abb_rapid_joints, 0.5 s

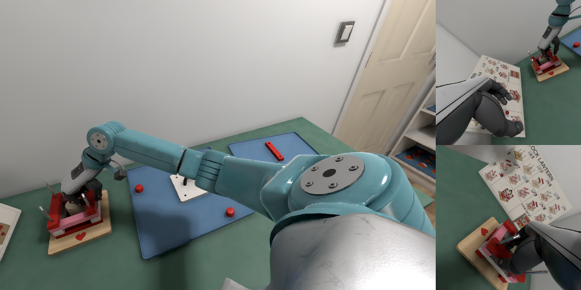R joints 56 27 -33 72 60 -71 -43, 626 -212 76, 14 -9 -99, 52 86 -1, 8, tips 16 31 124, 16 62 125, 7 45 62. L joints 74 24 -57 119 42 -107 61, 483 69 225, 0 0 -100, -99 16 0, 50, tips 15 -14 124, 21 -79 125, 4 -79 125. Torso joints 289. Base. Head -59 37. Camera 120 -74 558, 41 -68 -60, -86 -52 0
T_ROB_R: MoveAbsJ [56.3,27.3,-33.5,72.0,60.4,-70.6,-43.3], vmax, fine, tool0;
T_ROB_R: g_MoveTo 7.8;
T_ROB_R: Set_thumb [15.9,30.9,124.3];
T_ROB_R: Set_index [16.0,62.4,125.0];
T_ROB_R: Set_middle [6.7,45.0,62.2];
T_ROB_L: MoveAbsJ [73.9,23.8,-56.6,119.1,42.3,-106.7,61.5], vmax, fine, tool0;
T_ROB_L: g_MoveTo 50.2;
T_ROB_L: Set_thumb [15.0,-14.2,124.0];
T_ROB_L: Set_index [20.9,-79.5,125.1];
T_ROB_L: Set_middle [3.7,-79.4,125.5];
Set_torso [289.1];
Set_base [0.0,0.0,0.0];
Set_head [-58.9,37.2];

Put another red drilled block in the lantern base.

T_ROB_R: MoveAbsJ [56.1,27.2,-33.5,71.7,60.4,-70.1,-43.6], vmax, fine, tool0;
T_ROB_R: g_MoveTo 12.2;
T_ROB_R: Set_thumb [15.9,28.4,124.2];
T_ROB_R: Set_index [15.6,65.9,125.3];
T_ROB_R: Set_middle [6.7,45.0,62.1];
T_ROB_L: g_MoveTo 50.0;
T_ROB_L: Set_thumb [15.2,-14.0,124.0];
T_ROB_L: Set_index [20.9,-79.7,125.1];
Set_head [-58.8,37.2];
